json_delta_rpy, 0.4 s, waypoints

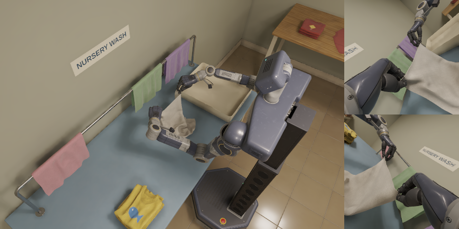R 577 -119 1012, 42 40 -82, 34 76 55, 0, tips 16 39 125, 25 48 125, 4 46 125, -10 43 56, -22 42 51. L 577 124 1014, 43 -39 -81, -34 77 -55, 0, tips 15 -39 125, 25 -50 126, 3 -44 124, -10 -43 56, -22 -42 51. Base. Camera -19 852 2218, 34 -51 -79, -81 -58 3

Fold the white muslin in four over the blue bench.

{"right": {"position": {"x": 42.2, "y": -1.9, "z": -37.8}, "rotation": {"roll": -1.8, "pitch": 1.6, "yaw": 0.6}, "thumb": {"thumb_x": 1.5, "thumb_y": 19.9, "thumb_z": -7.4}, "index": {"index_x": -4.9, "index_y": -9.4, "index_z": -3.8}, "middle": {"middle_x": 0.5, "middle_y": -7.5, "middle_z": -4.4}, "ring": {"ring_x": -0.2, "ring_y": -0.3, "ring_z": 0.3}, "little": {"little_x": 0.4, "little_y": 0.0, "little_z": 0.1}}, "left": {"position": {"x": 42.6, "y": 1.6, "z": -37.8}, "rotation": {"roll": 1.7, "pitch": 1.9, "yaw": -0.2}, "thumb": {"thumb_x": 1.5, "thumb_y": -19.7, "thumb_z": -7.5}, "index": {"index_x": -3.9, "index_y": 10.6, "index_z": -4.2}, "middle": {"middle_x": 2.2, "middle_y": 5.3, "middle_z": -3.0}, "ring": {"ring_x": -0.1, "ring_y": -0.3, "ring_z": -0.3}, "little": {"little_x": 0.5, "little_y": 0.4, "little_z": 0.3}}, "base": {"forward": 0.0, "left": -0.1, "turn_left": 0.0}}
